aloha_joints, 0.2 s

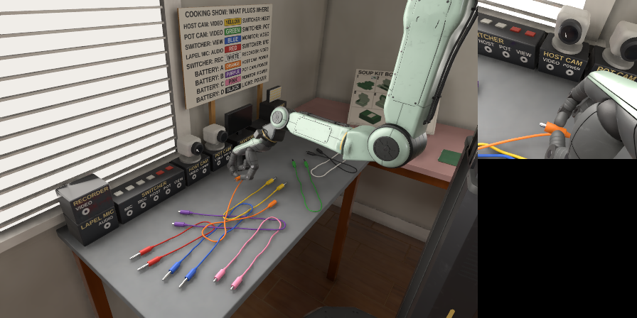R joints 18 -6 95 22 -61 -2, 514 -31 64, -4 38 -92, 96 -24 -14, 0, tips 22 43 128, 25 69 131, 8 55 75, -14 51 67. Torso joints 825. Base. Camera 56 727 635, 46 -75 -48, -85 -52 1
[0.319, -0.100, 1.652, 0.377, -1.066, -0.030, 0.00, 0.022, 0.043, 0.128, 0.025, 0.069, 0.131, 0.008, 0.055, 0.075, -0.014, 0.051, 0.067, 0.825, 0.000, 0.000, 0.000]

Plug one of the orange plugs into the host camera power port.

[0.242, -0.113, 1.659, 0.207, -0.969, 0.287, 0.00, 0.026, 0.064, 0.116, 0.029, 0.049, 0.118, 0.008, 0.054, 0.076, -0.014, 0.051, 0.068, 0.825, 0.000, 0.000, 0.000]
